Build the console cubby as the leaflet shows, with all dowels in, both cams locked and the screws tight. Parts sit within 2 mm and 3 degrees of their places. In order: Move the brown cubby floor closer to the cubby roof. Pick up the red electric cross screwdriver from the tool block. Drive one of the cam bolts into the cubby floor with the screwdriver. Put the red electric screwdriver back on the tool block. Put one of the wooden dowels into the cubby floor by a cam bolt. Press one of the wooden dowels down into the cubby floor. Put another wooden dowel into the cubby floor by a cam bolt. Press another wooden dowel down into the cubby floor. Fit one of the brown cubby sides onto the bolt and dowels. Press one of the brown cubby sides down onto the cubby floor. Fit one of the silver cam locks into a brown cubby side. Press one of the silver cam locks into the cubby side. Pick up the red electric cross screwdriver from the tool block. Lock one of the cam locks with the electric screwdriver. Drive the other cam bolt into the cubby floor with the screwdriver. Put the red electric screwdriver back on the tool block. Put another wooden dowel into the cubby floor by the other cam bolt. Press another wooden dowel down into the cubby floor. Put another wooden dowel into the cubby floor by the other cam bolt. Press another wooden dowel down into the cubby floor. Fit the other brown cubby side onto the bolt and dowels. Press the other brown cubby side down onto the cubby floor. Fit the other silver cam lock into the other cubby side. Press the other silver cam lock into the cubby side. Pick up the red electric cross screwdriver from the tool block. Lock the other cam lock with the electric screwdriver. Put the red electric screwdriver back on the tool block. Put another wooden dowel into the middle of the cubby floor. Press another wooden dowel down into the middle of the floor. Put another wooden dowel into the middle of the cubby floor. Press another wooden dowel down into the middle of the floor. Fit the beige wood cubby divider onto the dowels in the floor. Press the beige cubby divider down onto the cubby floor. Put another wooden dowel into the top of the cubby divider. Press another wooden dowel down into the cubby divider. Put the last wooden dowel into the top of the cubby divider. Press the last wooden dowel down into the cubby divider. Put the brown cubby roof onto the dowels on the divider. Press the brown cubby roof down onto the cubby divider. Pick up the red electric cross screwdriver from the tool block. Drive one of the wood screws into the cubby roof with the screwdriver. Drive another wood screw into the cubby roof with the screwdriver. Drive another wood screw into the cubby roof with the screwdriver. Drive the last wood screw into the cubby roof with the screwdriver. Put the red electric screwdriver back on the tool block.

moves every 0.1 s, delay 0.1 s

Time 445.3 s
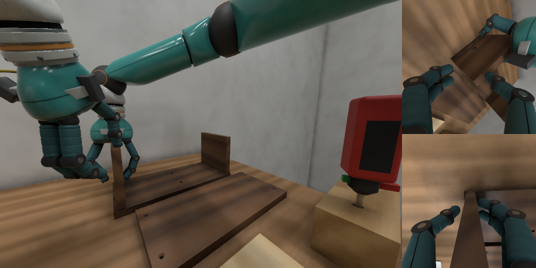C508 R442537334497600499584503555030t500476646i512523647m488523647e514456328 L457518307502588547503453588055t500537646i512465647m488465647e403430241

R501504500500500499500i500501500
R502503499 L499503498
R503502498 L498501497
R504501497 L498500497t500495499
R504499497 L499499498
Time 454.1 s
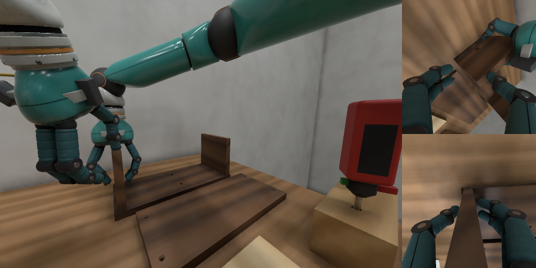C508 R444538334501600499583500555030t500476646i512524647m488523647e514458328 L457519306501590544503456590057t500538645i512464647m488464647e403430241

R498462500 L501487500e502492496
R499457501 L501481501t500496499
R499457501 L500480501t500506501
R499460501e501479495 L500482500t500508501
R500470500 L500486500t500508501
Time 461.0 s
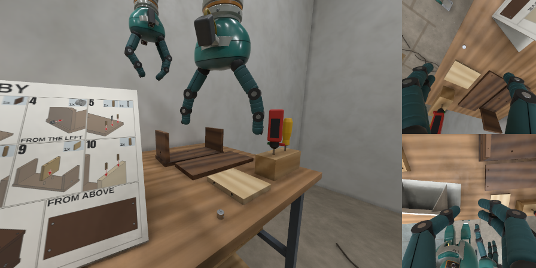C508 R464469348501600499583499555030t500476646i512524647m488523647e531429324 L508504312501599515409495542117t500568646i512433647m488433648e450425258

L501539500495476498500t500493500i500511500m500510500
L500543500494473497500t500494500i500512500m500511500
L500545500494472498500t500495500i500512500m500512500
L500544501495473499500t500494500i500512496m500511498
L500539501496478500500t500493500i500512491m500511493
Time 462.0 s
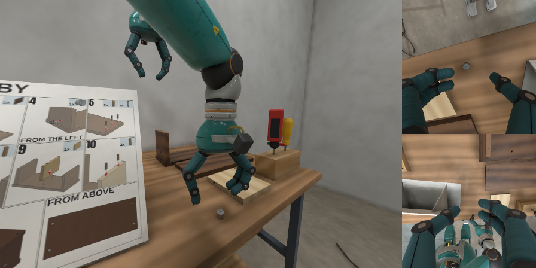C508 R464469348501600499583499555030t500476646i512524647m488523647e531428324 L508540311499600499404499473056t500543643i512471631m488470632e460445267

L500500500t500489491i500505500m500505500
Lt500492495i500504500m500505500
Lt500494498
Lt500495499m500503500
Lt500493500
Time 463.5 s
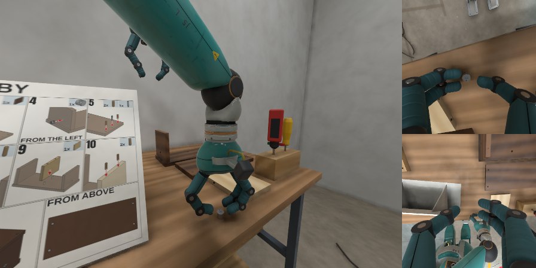C508 R464469348501600499583499555030t500476646i512524647m488523647e531429323 L509549310501600500403501474023t500521629i512481630m488481630e460450268

hold
Lt500496500i500504500m500504500
Lt500495500
Lt500495500i500505500m500505500
Li500505500m500505500
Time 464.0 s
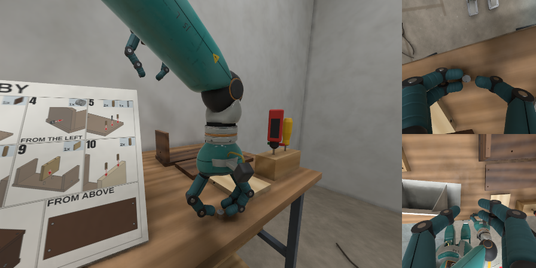C508 R464469348501600499583499555030t500476646i512524647m488523647e531429324 L509549310501600500403501474016t500517629i512484630m488484630e461450269

Lt500497500i500505500m500505500
Lt500497500i500505500m500505500
Lt500497500i500505500m500505500
Lt500496500i500505500m500505500
Lt500496500i500505500m500505500
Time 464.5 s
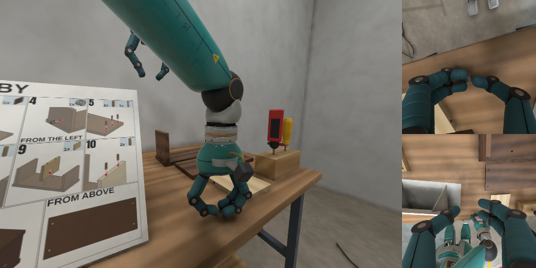C508 R464469348501600499583499555030t500476646i512524647m488523647e531429324 L509549310501600500403501474005t500513629i512491630m488491630e461450269

Lt500496500i500504500m500504500
Lt500496500
Lt500496500
Lt500499499i500501500m500501500
L500497500t500499498i500503499m500503499
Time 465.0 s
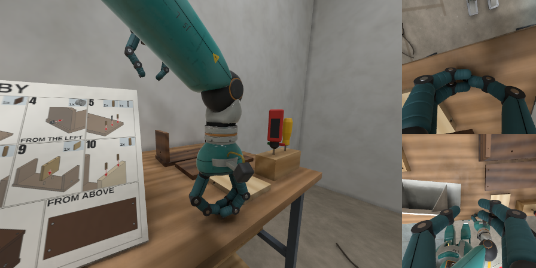C508 R464469348501600499583499555030t500476646i512524647m488523647e531428324 L509549310501600500403501474000t500507630i512495630m488495630e461450269

L500494500
L500490500
L501488499
L501487499
L500487500
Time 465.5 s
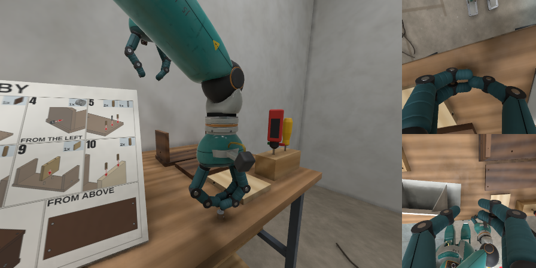C508 R464469348501600499583499555030t500476646i512524647m488523647e531429324 L509545310501600500403501474000t500507628i512497630m488497630e460447268

hold
L500498500
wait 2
Lt500501500i500498500m500498500
Lt500510502i500487502m500487502
Lt500520502i500478501m500478501
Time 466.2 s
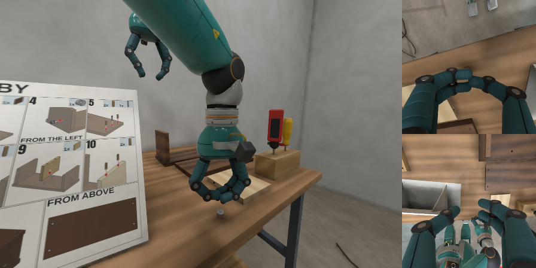C508 R464469348501600499583499555030t500476646i512524647m488523647e531429324 L509542310501600500403501474000t500508629i512496630m488496630e460445267

Lt500523501i500476500m500476500
Li500482499m500482499
Lt500508500i500490500
Lm500496500
hold
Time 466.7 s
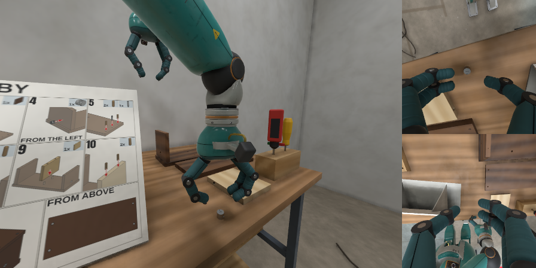C508 R464469348501600499583499555030t500476646i512524647m488523647e531429324 L509542310501600500403501474046t500533630i512470631m488469630e460445267

Lt500499499
Lt500499499
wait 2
L500503501t500493500i500509500m500508500
L500506501t500489500i500512500m500511500
L499510502t500494500i500505500m500507500
L499511502t500497500i500505500m500505500
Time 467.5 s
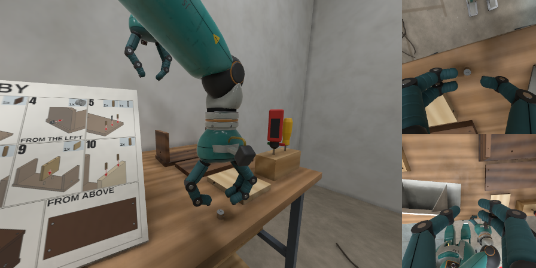C508 R464469348501600499583499555030t500476646i512524647m488523647e531429324 L509544310501600500403501474031t500525630i512477631m488477631e460446268

L500511501m500503500
L500510501t500499500
L500509501t500497500
L500508500t500499499i500502499m500502499
L500507500t500498500i500500499m500500501
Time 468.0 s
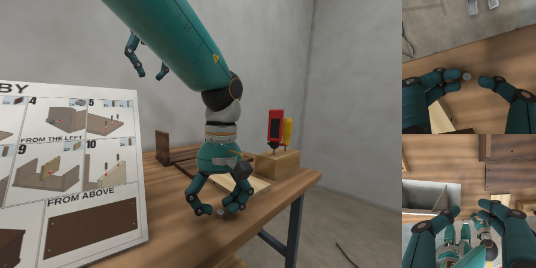C508 R464469348501600499583499555030t500476646i512524647m488523647e531428324 L509549311501600500403501474025t500522630i512480631m488480630e461450269

L500506500m500500501
Li500499500m500499500
hold
Lt500496500i500504501m500505500
Lt500495500m500505500
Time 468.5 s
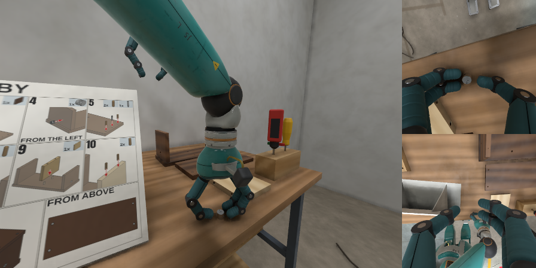C508 R464469348501600499583499555030t500476646i512524647m488523647e531429324 L509551311501600500403501474023t500521630i512480630m488480631e461452269

Lt500495500i500505500m500505500
Li500505500m500505500
Lt500497500i500505500m500505500
Lt500497500i500505500m500505500
Lt500496500i500505500m500505500
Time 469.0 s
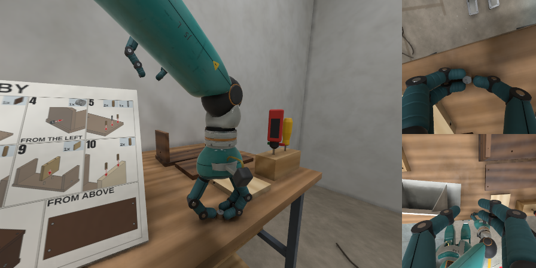C508 R464469348501600499583499555030t500476646i512524647m488523647e531429324 L509551311501600500403501474009t500515630i512488631m488488631e461452269

Lt500496500i500505500m500505500
Lt500500499i500501499m500501499
Lt500499498i500502498m500501499
Lt500498498
L500498500t500497498i500503499m500502499
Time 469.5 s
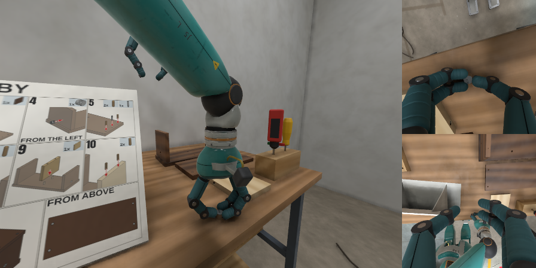C508 R464469348501600499583499555030t500476646i512524647m488523647e531429324 L509551311501600500403501474005t500513629i512490631m488492631e461452269

L500494500
L500490500
L500488500
L500486500
L500487500
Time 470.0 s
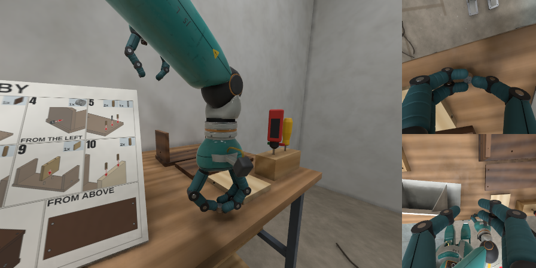C508 R464469348501600499583499555030t500476646i512524647m488523647e531429324 L509547311501600500403501474004t500513629i512491631m488492630e460449268

L500492500
hold
hold
L500500500
Rt500496500i500503500m500504500 L500499499500501500500
Rt500493500i500506500m500507500 L501496499501505499500
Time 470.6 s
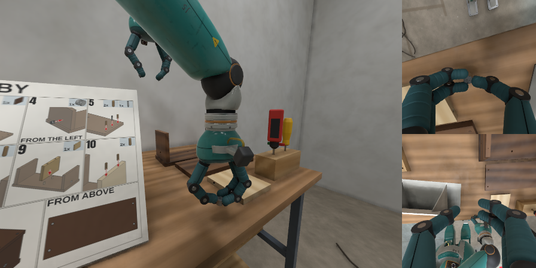C508 R464469348501600499583499555030t500476646i512524647m488523647e531429324 L509544311501600500403501474004t500513629i512491631m488492630e460447268

R500499500 L501492498502511498500
L501489497503516497500
L502486497504520496500
R500499500i500501500 L502482496505525496500
L502480495506529495500
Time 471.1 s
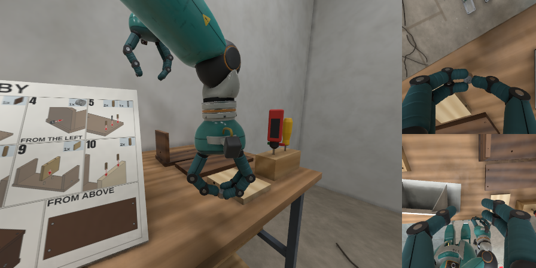C508 R464469348501600499583500555043t500469646i512529647m488530647e531428323 L510538309507600505400507502004t500513629i512491631m488492630e455443267

R500498500 L502479494507530496500
R500498500 L503479494508530496500
R500497499 L503478494509530497500
R500497499 L503479494510530497500
R500497500 L503479495511530498500
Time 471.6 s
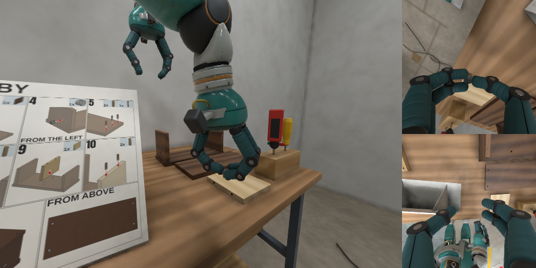C508 R464468348501600499583500555044t500469646i512530647m488530647e531428323 L511526306519597513418508557004t500513629i512491631m488492630e443437264

R501497500 L502479495512530498500
R501497499 L502478494512530499500
R500497499 L503479494513529499500
R501497499 L503479495514529500500t500498500i500503498
R501496498 L502479495514528500500
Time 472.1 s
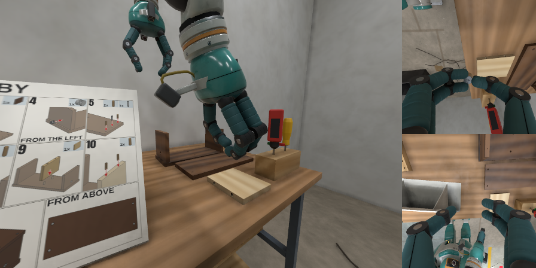C508 R465466348501600499583500555044t500469646i512530647m488530647e531427323 L513514304532592522462492592004t500513629i512491631m488492630e432433260

R501496498 L502479494515528501500
R502497497 L503479494516528501500
R502497497 L503479495517527502500
R502498497 L503479495518526502500
R502498497 L503479494518526502500e487495491
